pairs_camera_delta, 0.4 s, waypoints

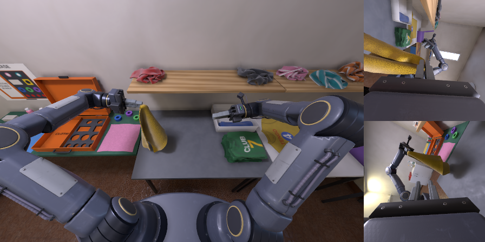R 163 -22 596, -97 18 14, 19 24 95, 20. L -198 -78 572, 99 10 13, 16 -69 -71, 3. Base. Head 0 48. Camera 773, 0 -67 -74

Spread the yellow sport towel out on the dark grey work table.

R: position x=+28 y=+10 z=+21 rotation rx=+14.4 ry=+2.9 rz=-7.1 grip=+6 | L: position x=-20 y=-15 z=+8 rotation rx=-0.5 ry=-4.2 rz=+3.9 grip=-3 | base forward=+0 left=+0 turn_left=+0.0 | head pan=+0.1 tilt=+0.0
